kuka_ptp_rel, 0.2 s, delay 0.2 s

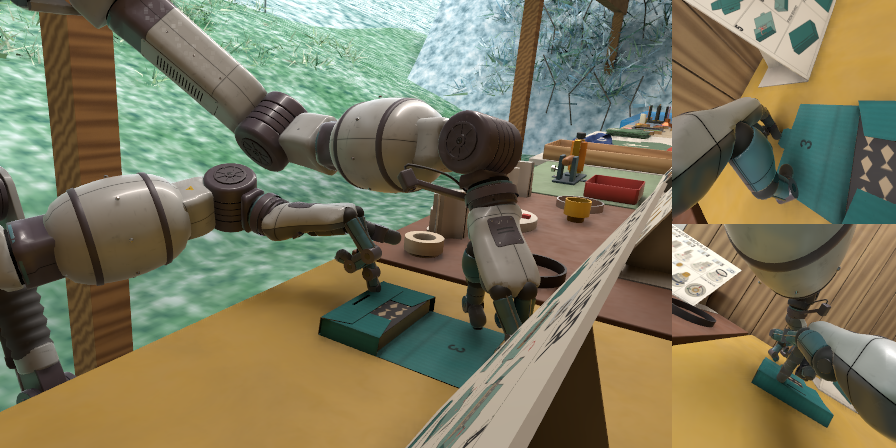R joints 41 -1 -66 90 -49 -65 73, 655 282 38, 64 8 -76, 75 9 65, 0, tips 76 104 111, 26 60 154, 9 54 93. L joints 56 29 -29 71 52 -68 -32, 840 282 11, 0 13 -99, -74 67 9, 31, tips 24 -23 135, 24 -95 137, 8 -54 93. Torso joints 523. Base. Camera 1030 -337 335, -55 78 -28, 81 59 5

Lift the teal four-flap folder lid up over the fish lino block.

R: SET_index({index_x -0.9, index_y 1.5, index_z 0.7})
L: PTP_REL {A1 0.37, A2 -0.04, A3 0.06, A4 -0.17, A5 0.40, A6 -0.57, A7 -0.17}
L: GRIP(27.8)
